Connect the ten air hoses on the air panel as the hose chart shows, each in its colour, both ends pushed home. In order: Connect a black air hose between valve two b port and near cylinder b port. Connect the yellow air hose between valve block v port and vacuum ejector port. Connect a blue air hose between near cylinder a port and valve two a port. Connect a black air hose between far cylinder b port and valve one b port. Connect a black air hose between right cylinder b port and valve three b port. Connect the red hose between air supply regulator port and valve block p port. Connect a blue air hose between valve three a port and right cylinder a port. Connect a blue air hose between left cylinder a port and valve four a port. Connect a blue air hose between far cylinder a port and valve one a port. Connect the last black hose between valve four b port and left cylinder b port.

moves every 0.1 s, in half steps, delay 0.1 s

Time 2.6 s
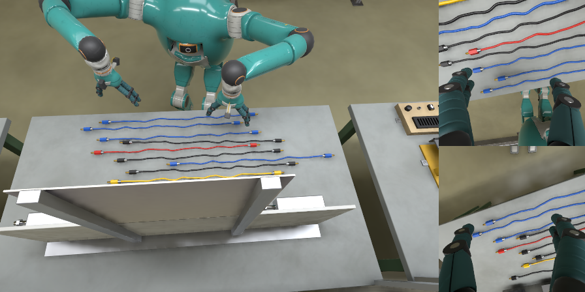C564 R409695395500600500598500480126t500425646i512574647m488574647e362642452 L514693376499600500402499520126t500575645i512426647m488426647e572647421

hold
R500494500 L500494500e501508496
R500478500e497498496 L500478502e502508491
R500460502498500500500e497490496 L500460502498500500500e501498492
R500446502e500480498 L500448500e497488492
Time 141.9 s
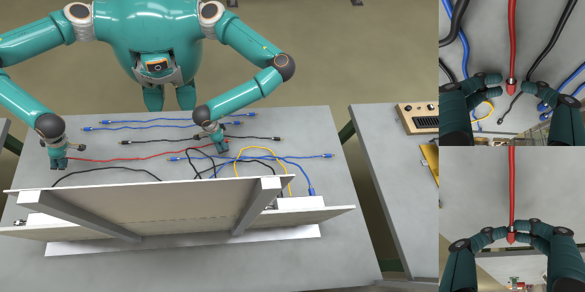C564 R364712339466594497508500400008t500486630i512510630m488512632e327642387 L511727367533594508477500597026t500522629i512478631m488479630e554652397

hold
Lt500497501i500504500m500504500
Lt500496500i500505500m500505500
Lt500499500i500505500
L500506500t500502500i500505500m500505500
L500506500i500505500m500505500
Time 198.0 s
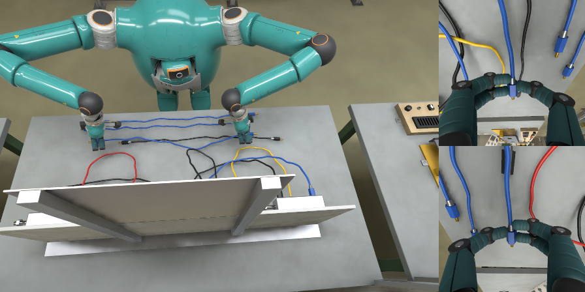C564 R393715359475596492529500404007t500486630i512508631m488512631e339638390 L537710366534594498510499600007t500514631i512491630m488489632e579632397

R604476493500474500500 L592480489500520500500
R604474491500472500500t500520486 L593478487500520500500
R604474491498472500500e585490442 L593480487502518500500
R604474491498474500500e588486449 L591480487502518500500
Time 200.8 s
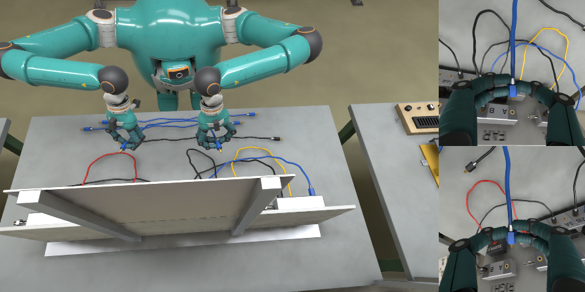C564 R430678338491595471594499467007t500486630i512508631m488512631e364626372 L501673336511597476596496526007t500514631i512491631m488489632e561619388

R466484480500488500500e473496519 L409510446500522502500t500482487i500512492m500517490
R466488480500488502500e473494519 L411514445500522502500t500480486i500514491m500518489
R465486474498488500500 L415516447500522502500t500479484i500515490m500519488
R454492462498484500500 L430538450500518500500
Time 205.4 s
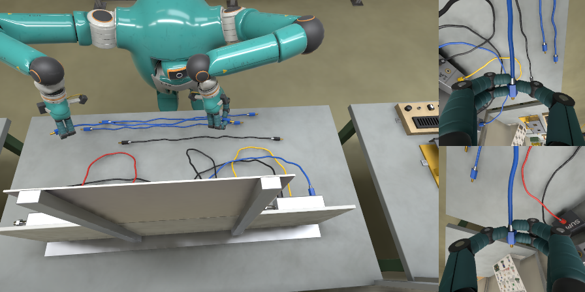C564 R378681351473594480560500420007t500486630i512508631m488512631e332629405 L510678361532595492532497595007t500514631i512491631m488489632e561614391

R488582523500538500500 L518572521498474500500
R490590522502538500500 L519580525498472500500
R491590520500538500500 L519578523498472498500
R489590518500536500500 L516576521498476498500
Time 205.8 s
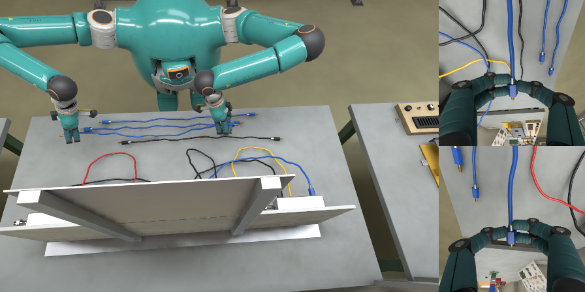C564 R375699356468594489534501406007t500486630i512508631m488512631e332632404 L515694366533594497512499599007t500514631i512491631m488489632e564619389

R491582516500530500500 L516568519498480500500
R492570514500524500500 L515556516500484500500
R496558509500518500500 L514546512500488500500
R497550505498512498500e504512489 L512538508500492500500e508512499
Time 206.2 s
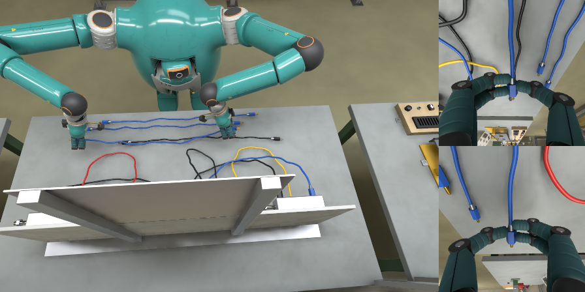C564 R373716360466594496513501401007t500486630i512508631m488512631e332638400 L518708370534594502498499600007t500514631i512491631m488489632e565627387

R497546505498508498500 L513534506498494500500
R499542504500504500500 L513530506498494500500
R500536502 L511524504
R500524500500502500500 L508514501
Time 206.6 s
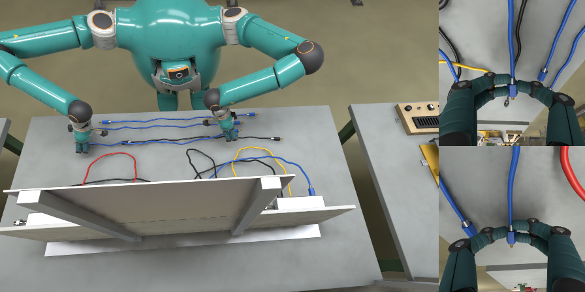C564 R373726361466594498508500400007t500486630i512508631m488512631e333641397 L521715371534594502493500600007t500514631i512491631m488489632e567630387

R500512500 L504506501
R500504500 L500502502
hold
hold
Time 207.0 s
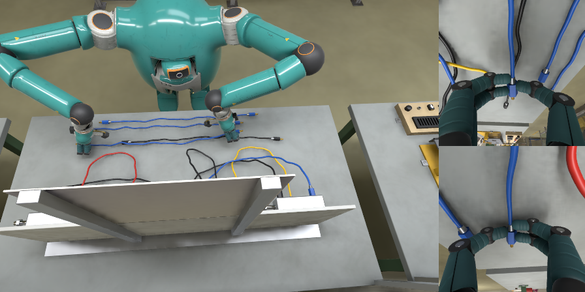C564 R373728361466594498507500400007t500486630i512508631m488512631e333643396 L522717372534594502493500600007t500514631i512491631m488489632e567631387

Rm500482489 L500500498
Rt500514490i500491493m500488492
Rt500502496i500503498m500500497
Rt500493500i500512500m500509499
Rt500490501i500514501m500510500
Rt500490502i500513501m500509501
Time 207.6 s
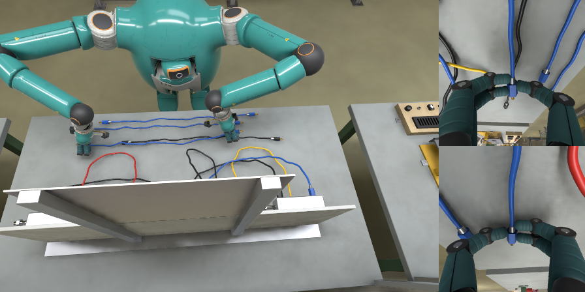C564 R373728361466594498507500400015t500483629i512514629m488516630e333643396 L522717371534594502493500600007t500514631i512491631m488489632e567631387

Rt500496500i500511501m500504500
Rm500501500
Rt500501499
Rt500501500i500503502
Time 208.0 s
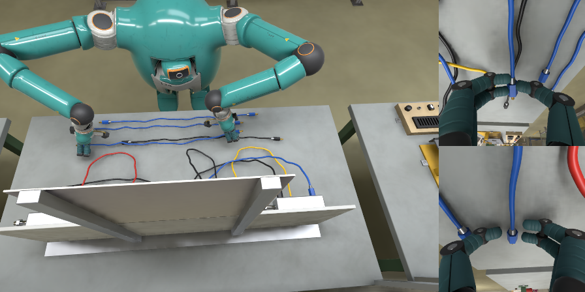C564 R373728361466594498507500400029t500477629i512525629m488522630e333643396 L522717371534594502493500600007t500514631i512491631m488489632e567631387

hold
Ri500501502
hold
Ri500500502
R500496500i500500502
R500486500i500499502
R500472500i500498501
R500460500i500497499
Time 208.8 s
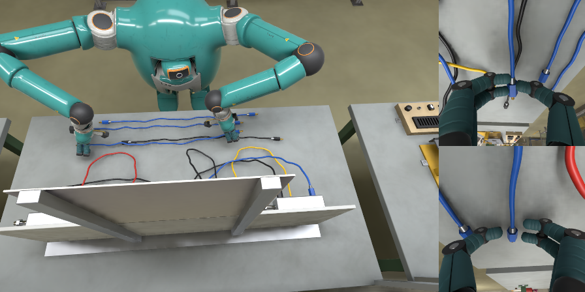C564 R373727361466594498507500400029t500477630i512524632m488522630e333642397 L522717371534594502493500600007t500514631i512491631m488489632e567631387

R500454500
R500454500
R500466500500500500500
R500480500
